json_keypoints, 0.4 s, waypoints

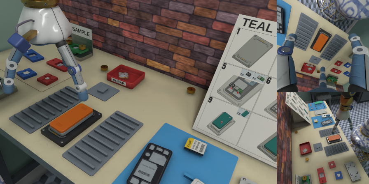R 372 -10 152, 0 0 -100, 0 100 0, 142, tips 0 -82 147, 71 41 147, -71 41 147. Base. Camera 127 -359 407, 71 42 -57, 55 -83 7
{"arm": {"points": [371.5, -9.6, 272.1, 371.7, -90.8, 152.2, 371.7, 71.3, 152.0], "thumb": [0.0, -82.1, 146.8], "index": [71.0, 40.8, 146.9], "middle": [-71.1, 41.0, 146.8]}, "base": [0.0, 0.0, 0.000]}

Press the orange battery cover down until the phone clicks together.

{"arm": {"points": [366.0, -7.0, 278.4, 366.5, -88.1, 158.5, 365.3, 74.0, 158.4], "thumb": [0.0, -81.7, 146.7], "index": [70.9, 40.7, 147.0], "middle": [-71.0, 40.8, 146.9]}, "base": [-0.1, 0.1, 0.000]}
